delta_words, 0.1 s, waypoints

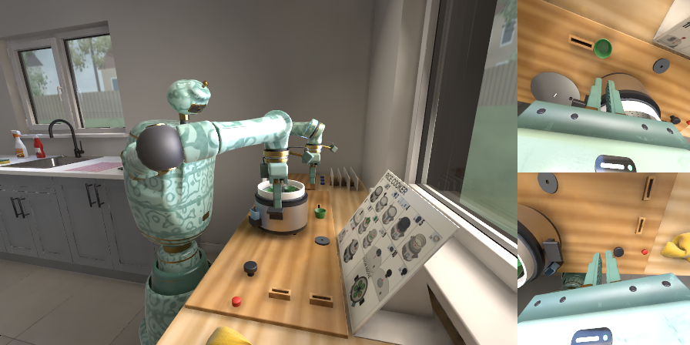R 45 243 621, 1 100 0, 2 0 -100, 9. L 217 274 944, -1 100 0, -15 0 -99, 10. Base. Camera 457, -1 24 97, 100 3 0

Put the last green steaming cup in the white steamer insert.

R away 1 ccw 1 open 1 L right 36 down 81 away 4 ccw 9 tipright 1 open 1 B500499500
